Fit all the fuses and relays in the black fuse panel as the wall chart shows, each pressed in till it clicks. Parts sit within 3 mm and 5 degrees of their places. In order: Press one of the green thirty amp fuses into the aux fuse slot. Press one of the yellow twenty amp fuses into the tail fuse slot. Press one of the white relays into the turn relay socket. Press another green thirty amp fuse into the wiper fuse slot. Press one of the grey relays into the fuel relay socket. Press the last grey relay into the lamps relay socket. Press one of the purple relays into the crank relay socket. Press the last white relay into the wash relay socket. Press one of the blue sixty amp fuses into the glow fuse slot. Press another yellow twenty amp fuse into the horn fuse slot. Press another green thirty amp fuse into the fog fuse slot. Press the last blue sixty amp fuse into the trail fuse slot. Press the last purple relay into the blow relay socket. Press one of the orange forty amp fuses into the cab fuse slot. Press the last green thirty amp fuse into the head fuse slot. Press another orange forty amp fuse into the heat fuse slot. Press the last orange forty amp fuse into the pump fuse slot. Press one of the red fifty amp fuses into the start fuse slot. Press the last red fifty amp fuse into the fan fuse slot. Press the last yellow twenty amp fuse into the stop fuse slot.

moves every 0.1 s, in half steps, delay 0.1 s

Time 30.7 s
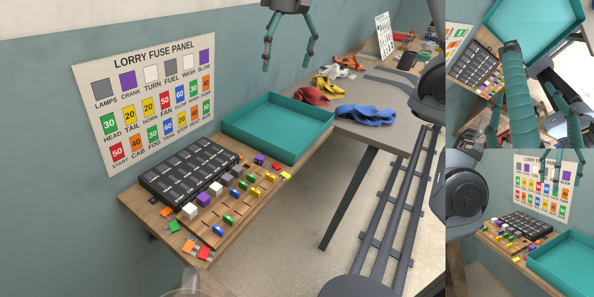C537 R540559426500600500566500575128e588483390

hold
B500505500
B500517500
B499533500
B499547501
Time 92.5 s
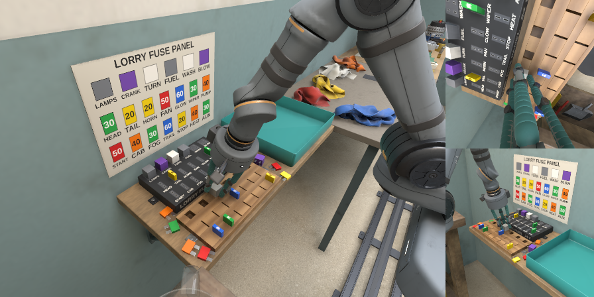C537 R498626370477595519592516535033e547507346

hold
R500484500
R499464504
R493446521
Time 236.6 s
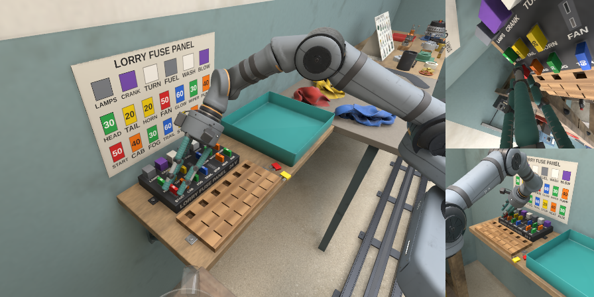C537 R469620364456573448547568556034e549538381

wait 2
R498514498
R497520496
R495526497
R495532495
R495530493
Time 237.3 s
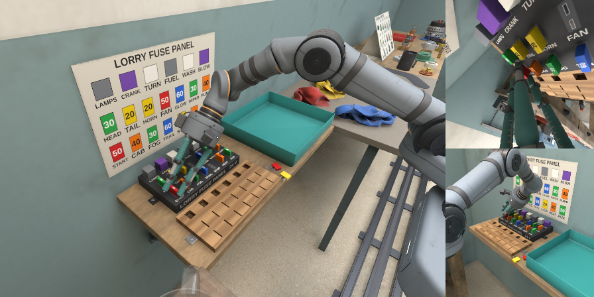C537 R469621364456573448547568556034e549539381

R495526495
R497520496
R498512498
R500504500
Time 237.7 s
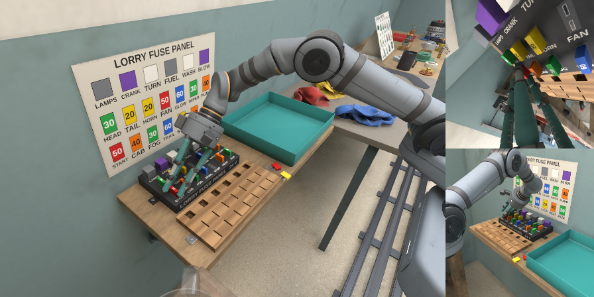C537 R469621364456573448547568556034e549539381

R500498500
R500496500
hold
hold
hold
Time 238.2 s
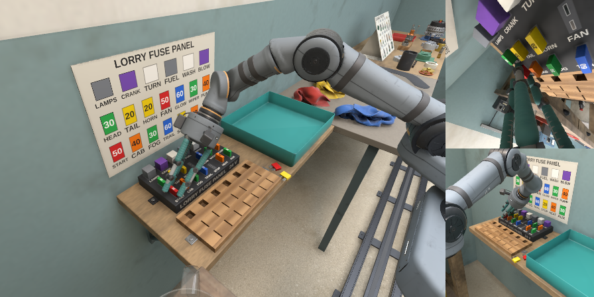C537 R469621364456574448547568557034e549539381

hold
R502498502500500500510
R502500502500500500508
hold
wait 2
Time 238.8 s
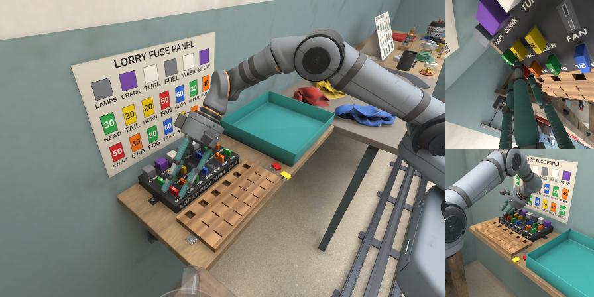C537 R470621364456574448547568557042e549538381

hold
hold
hold
R500484500
R502470500500500500460
